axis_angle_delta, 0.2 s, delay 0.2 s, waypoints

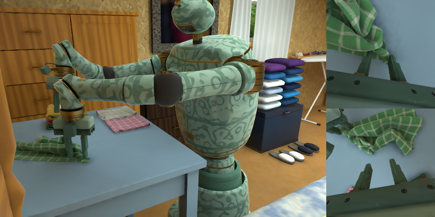R 641 -124 942, 17 25 -95, 79 -62 -2, 41. L 638 51 841, 1 1 -100, -85 53 0, 36. Base. Camera 748 785 1204, -48 -83 -30, -86 50 -1

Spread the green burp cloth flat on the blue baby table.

right position: 0.0 0.0 0.0; rotation: -0.05 -0.16 -0.99 0.3
left position: 0.0 -0.1 -0.6; rotation: 0.54 0.83 -0.11 0.4; gripper: 3.9
base: 0.0 0.0 0.0
